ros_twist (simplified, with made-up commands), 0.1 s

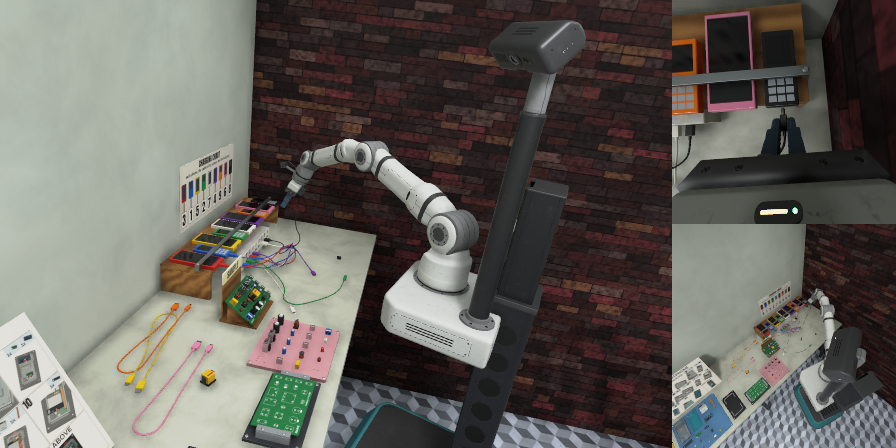R 818 -287 907, 41 13 -90, 32 -95 0, 9. Base. Camera -156 1207 1549, 40 -84 -37, -87 -47 12

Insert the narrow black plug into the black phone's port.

twist: {linear: {x: 0.023, y: 0.013, z: -0.001}, angular: {x: 0.00, y: 0.00, z: 0.00}}
gripper: {position: 0.000}
cmd_vel: {linear: {x: 0.000, y: 0.000}, angular: {z: 0.00}}
